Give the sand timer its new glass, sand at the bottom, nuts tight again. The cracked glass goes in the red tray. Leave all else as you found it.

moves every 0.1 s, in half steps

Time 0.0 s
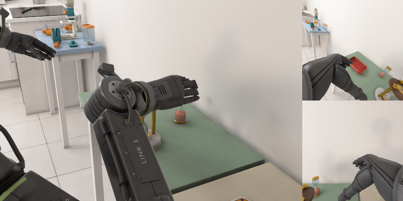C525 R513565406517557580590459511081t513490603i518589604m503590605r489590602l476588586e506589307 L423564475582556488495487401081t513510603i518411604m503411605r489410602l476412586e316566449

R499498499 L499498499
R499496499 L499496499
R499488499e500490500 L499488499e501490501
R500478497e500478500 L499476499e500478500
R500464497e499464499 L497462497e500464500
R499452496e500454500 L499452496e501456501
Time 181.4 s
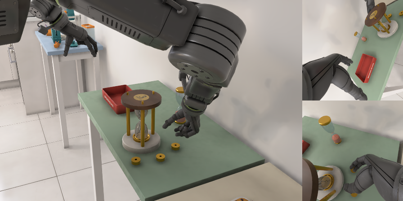C525 R518609444428566522568561539041t512512604i520566605m505567605r492534555l482533550e523525362 L440572507497595531401500490081t513511603i520411604m505411605r492466556l482468550e349510513

R495488491493532537500
R495486491493530537500
R495486491495532538500
R493486490496530537500
R493484490496532537500
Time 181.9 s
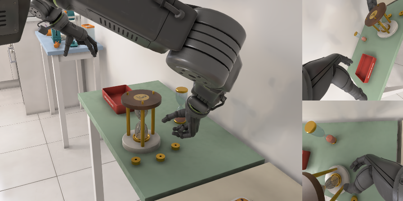C525 R517606443420547537557579522041t512512604i520566605m505567605r492534555l482533550e522526360 L441572507497595531401500490081t513511603i520411604m505411605r492466556l482468550e349510513

R492482488495530535500
R489480488495530538500
R488478487495530538500
R488476487496528540500
R488474487499528540500
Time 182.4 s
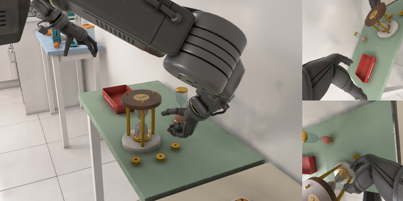C525 R515601442419527553537593509041t512512604i520566605m505567605r492534555l482533550e521527356 L440572507497595531401500490081t513511603i520411604m505411605r492466556l482468550e349510513

R485470487499528540500
R483468485499528540500
R478464485498526541500
R478464485498526541500
R479468490498524538500
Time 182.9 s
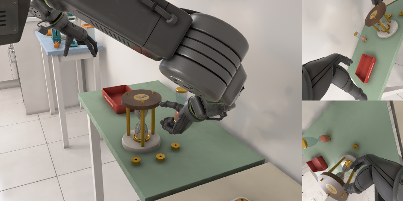C525 R512594439427505568510599503041t512512604i520566605m505567605r492534555l482533550e520526350 L441572507497595531401500490081t513511603i520411604m505411605r492466556l482468550e349510513

R482474492501522533500
R486484497501514521500
hold
hold
R499498499
hold
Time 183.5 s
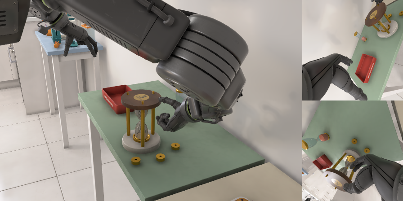C525 R510591439433497574498600503041t512512604i520566605m505567605r492534555l482533550e519526347 L441572507497595531401500490081t513511603i520411604m505411605r492466556l482468550e349510513

R499498499500500500500
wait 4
R497498500
hold
hold
hold
R488500511t501503500i500497500m500497500
R477502522t501509500i500492500m500491500
R468502533t500512500i500488500m500488500
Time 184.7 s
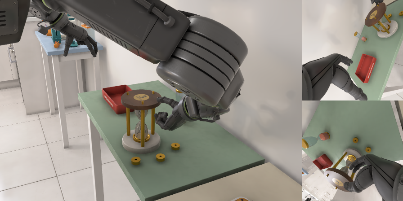C525 R508591441433497574498600503030t513518605i520561605m505561606r492534555l482533550e519527347 L441572507497595531401500490081t513511603i520411604m505411605r492466556l482468550e349510513

R465502536t500511500i500488500m500487500e505508526
R468500530t500510500i500495500m500494500e504506521
R477500522t500503500i500495500m500495500e504504518
R486500511t500503500e503500511
Rt500504498i499497499m500496498e501502510
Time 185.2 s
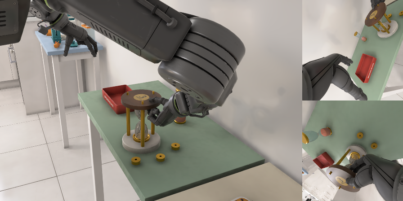C525 R503591447433497574498600503011t513527605i520550605m505550606r492534555l482533550e519528351 L440572507497595531401500490081t513511603i520411604m505411605r492466556l482468550e349510513

Rt501513496i498495498m500494497r500500498l500500498
Rt502520491i498491496m499491495
Rt502521491m499491495r500500497l501500498
R499500499t502521491i499490496m499490495l501500498
Rr500500498
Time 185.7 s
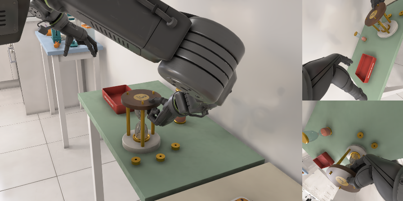C525 R503591447433497574498600503007t512529604i520548604m504548604r492534552l483533547e519528352 L440572507497595531401500490081t513511603i520411604m505411605r492466556l482468550e349510513

Rm500490496r500500498l500500498
Ri498491497r500500498l500500498
hold
Rr500500498l500500498
R499498499501500501500t502520492i499492497m500491496
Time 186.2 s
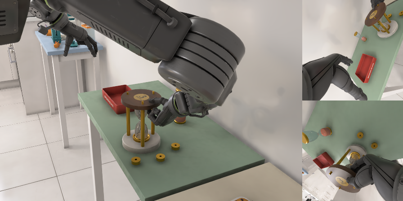C525 R503591447433497574498600503007t512529604i519548605m504548605r492534549l482533544e519528352 L441572507497595531401500490081t513511603i520411604m505411605r492466556l482468550e349510513

R499492499507500507500t502518493m500492496r499501498l500501499
R499484499512500510500t502517494i499493498
R499470499512500510500t501515495i499494498m500493497
R499458499t501514495m500494497r500501499l500501499
R499456499t501513496i499494498
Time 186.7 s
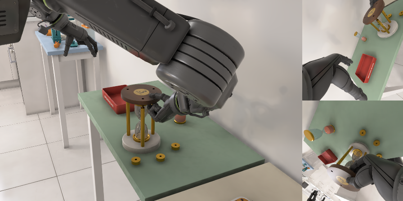C525 R503586447433489573493599508007t513529604i520549605m505548605r491535547l482534543e519529350 L441572507497595531401500490081t513511603i520411604m505411605r492466556l482468550e349510513

R497460497t500512496i499495498m500495498r500501499
R499474499500500500500
R499486499i499496498r500501500
hold
Rt501514495i499494498m500494497
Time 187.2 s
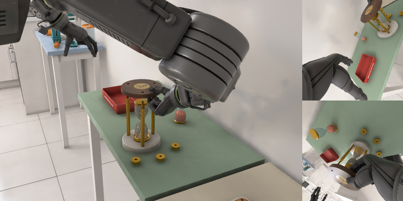C525 R503582447433489573493599508008t512528604i520549604m505549605r492536547l482535543e519526348 L441572507497595531401500490081t513511603i520411604m505411605r492466556l482468550e349510513

Rt501517494i499493498m500492497
Rt502519492i499492497m499491496
R500492497 L507500490t500495501i500508501m500506500
R504482490t501518493m499492496 L522502476500502500500t500489501i500514501m500511500
R516476479t501517493 L546504456500504500500t500489501i500513500m500512500
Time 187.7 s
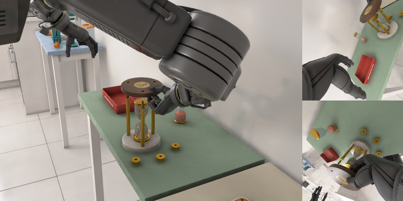C525 R504581446433489573493599508007t512529604i520548604m505549605r492536547l482535543e519525348 L443572505497595531400500490070t513503605i520422605m505419605r492466556l482468550e350511513

R532482461 L570506434503506500500t500488500i500510500m500512500
R548490446t501516494i498493498 L590506417503508500500t500495500i500505500m500505500
R557496435 L597508408503510500500t500495500m500505500
R560498432 L600508405501512499500t500494500i500503500e633548498
R561498431m500493497 L599510403501512499500t501480498i500510499m500509498r500500498l500500498e639542487
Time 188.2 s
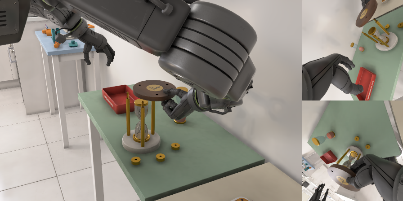C525 R514579435433489573493599508007t512529604i519549605m505548605r492536547l482535543e519522342 L461574489499595532400500497049t513491605i520431605m505429605r492466556l482468550e372521515

R557498432 L599512403501512499500t500498500i500501500m500502500r500500499l500499500
R555498436t501514495i499494498 L596516403503512500500t500505500i500496500m500499500
R547498445m499494497 L594520402503512500500r500500501l500500501
R534498460t501513496m499494498 L593522400501512499500i500498500
R519498476i499495498 L592524402501510499500e613530439
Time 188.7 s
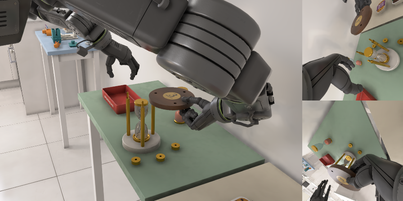C525 R525579424433489573492599508008t512528604i519549605m505549605r492536547l482535543e518519337 L482578469501594534400499505050t513492604i520430605m505430605r492467556l482467550e400529507

L589526407501510499500e606524435
L576528420501510499500e588520439
Rt501512496m500495498 L555526439501510499500e562516449
Rt500511496i500495498 L533522463e536512466
Ri500496499 L515512481500504497500
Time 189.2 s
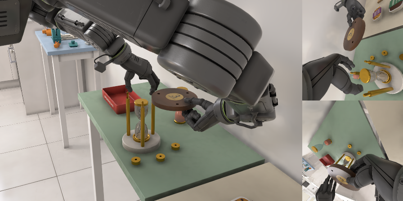C525 R526580423433489573492599508008t512528604i520549605m505549605r492536547l482535543e518519337 L496583455503594535401499511050t513492604i520430605m505430605r492467556l482467550e417534496

hold
Rt501514495i499495498m500494497
Ri499494498
hold
Rt501515494i499494498m499493497
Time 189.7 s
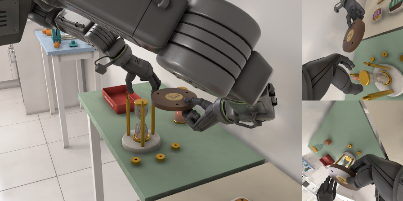C525 R525580423433489573492599508008t512529604i520549605m506549605r492536547l482535543e518519337 L496584455504594535401500511050t513492604i520430605m505430605r492467556l482467550e417534495

Rt501516494
hold
Rt501517494i499493498m500492497
Ri499493497
Rt501516494
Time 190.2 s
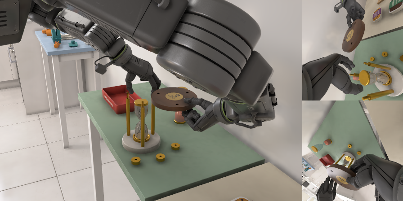C525 R525580423433489573492599508007t512529604i520549605m506549605r492536547l482535543e518519337 L496584455504594535401500511050t513492604i520430605m505430605r492467556l482467550e417534495

Rt501514495i499494498m499493497
Rt501513495i499495498
L496500501
R494496500t501512495m499494497
Rt501514495i499494498m499493497 L494500503
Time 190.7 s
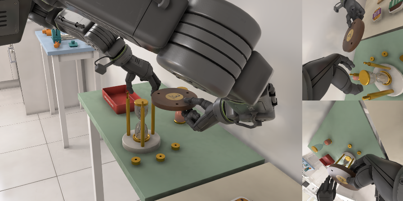C525 R525579423433489573492599508008t512528604i520549604m505549605r492536547l482535543e518519337 L496584455504594535401500511050t513492604i520430605m505430605r492467556l482467550e417534495

Rt502519493i498492498m500491496 L496498501
R497498500t502521492i498491497
Rt502522491i498490496m500490495
Rt502520492i499491496
Rt501516494i499493497m499492496 L497500500
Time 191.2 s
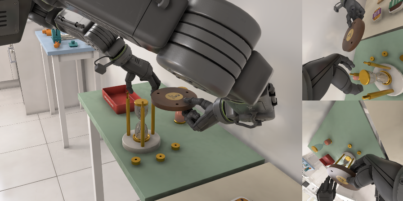C525 R525579423433489573492599508007t512529604i520548605m506549605r492536547l482535543e518519337 L496584455504594535401500511050t513492604i520430605m505430605r492467556l482467550e417534495

Rt501515495i499494498m499493497 L494512503
Rt501514495i499495498 L491524503
Rt501513495 L491536503
Rt501513496i499495499m499494498 L494540500
Rt501514495m499493497 L496536501
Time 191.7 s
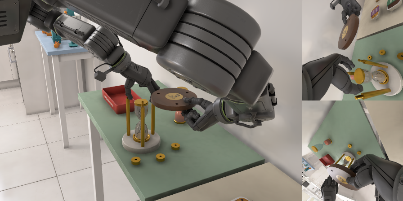C525 R525579423433489573492599508008t513529604i520549605m505549605r492536547l482535543e518519337 L495590455504594535401500511050t513492604i520430605m505430605r492467556l482467550e416536494

Rt501517494i498493498m499492497 L497528500
Rt501515495
Rt501513495i499494497m500493497
Rt501511496i500495498m500495498
Rt500510497i500496499
